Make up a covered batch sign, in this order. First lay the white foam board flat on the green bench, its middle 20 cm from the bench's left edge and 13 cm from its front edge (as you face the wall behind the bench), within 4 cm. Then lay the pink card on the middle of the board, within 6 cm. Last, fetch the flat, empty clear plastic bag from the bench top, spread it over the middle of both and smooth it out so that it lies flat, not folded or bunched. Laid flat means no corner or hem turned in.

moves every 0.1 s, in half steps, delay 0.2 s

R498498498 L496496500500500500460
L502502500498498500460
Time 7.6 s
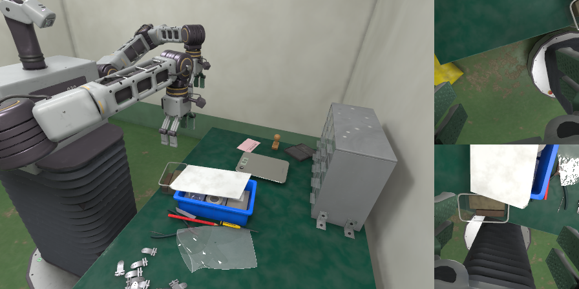C531 R473594424499600500465500406112e411550346 L477585510501600500466500406112e411543585

R496496500 L512510501494494498460
R496496500 L526522502488488497460
L542534504482482497466
L554544505478476495500
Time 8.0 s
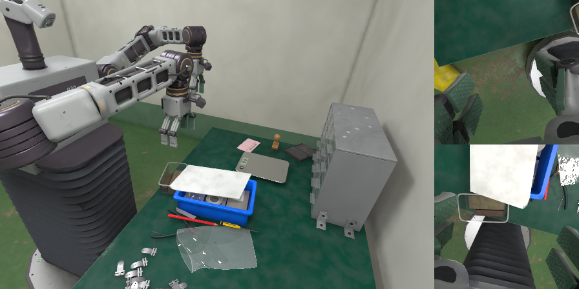C531 R473594424499600500465500406112e411550346 L479586510502600497468498405065e412545586

L558548505476474495500
L556548505474474494500e505562510
L554546505476476495500e500534506
L554544505476476493500e494508504
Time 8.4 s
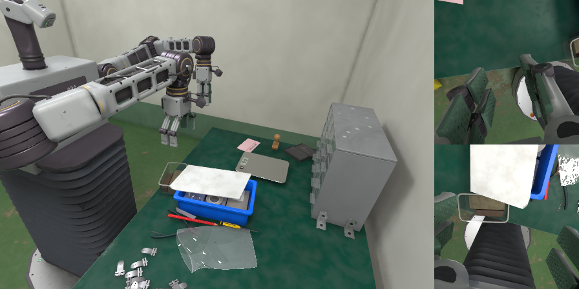C531 R473594424499600500465500406112e411550346 L491596511506598481484482403042e414557588

L556548507476474493500e496504502
L560548507476472493500e500504500
L562550508474472494500
L560548507474474494500
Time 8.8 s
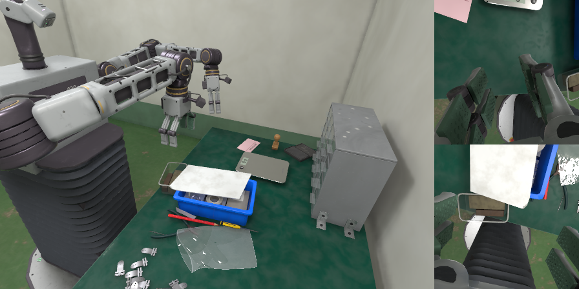C531 R473594424499600500465500406112e411550346 L503607512514593466501466406042e413561589

L562546508474474492500
L560548507474472492500
L562550508474472492500
L560548507474472492500
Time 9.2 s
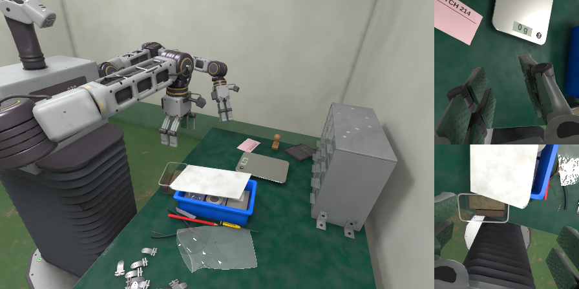C531 R473594424499600500465500406112e411550346 L517618514524585453517448416042e414564589

L562550508474472494500
L562548508474472494500
L562546508474472492500
L558548507474474492500
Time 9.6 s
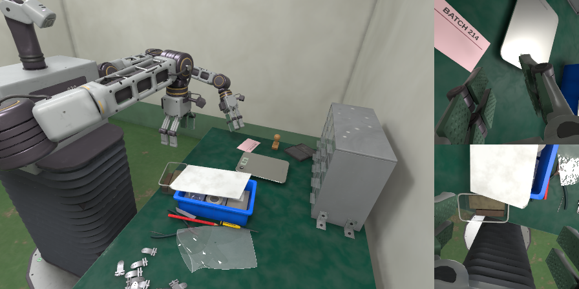C531 R473594424499600500465500406112e411550346 L531629516537574444530433432042e417572589

L552548507478476495500
L544548505482480495500
L526544502488486495500
L512540501494492498500
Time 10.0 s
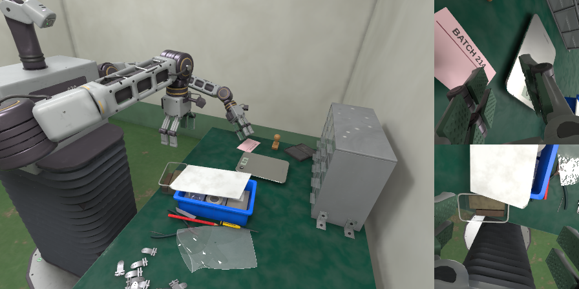C531 R473594424499600500465500406112e411550346 L543640517550562440538422450042e420584586

L502526502
L498512500
L496502500
hold
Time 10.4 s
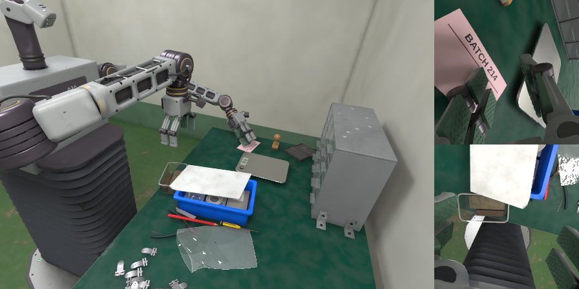C531 R473594424499600500465500406112e411550346 L546648517553559439539419456042e422592584

hold
L498496500
hold
L496494500
L496492500
L496492500
hold
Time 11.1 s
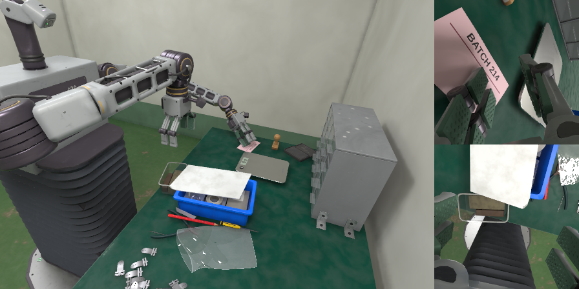C531 R473594424499600500465500406112e411550346 L546648517553559440539419456042e422592584

hold
hold
L496498500
L496502500
L498504500
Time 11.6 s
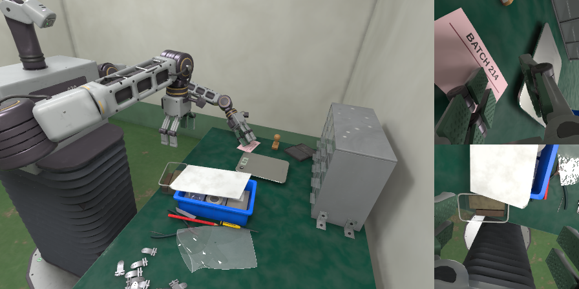C531 R473594424499600500465500406112e411550346 L546648517553559440539419456042e422591584

L498506498
L498506500
L496506500
L496496500
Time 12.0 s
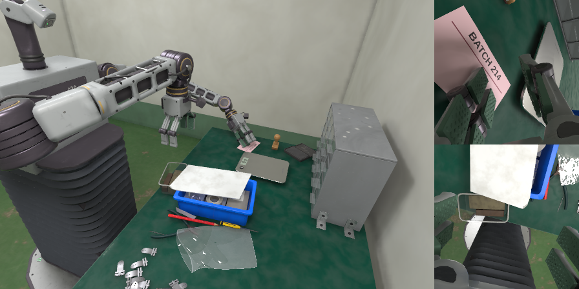C531 R473594424499600500465500406112e411550346 L546649517553559439539419456042e422592584

hold
hold
hold
hold
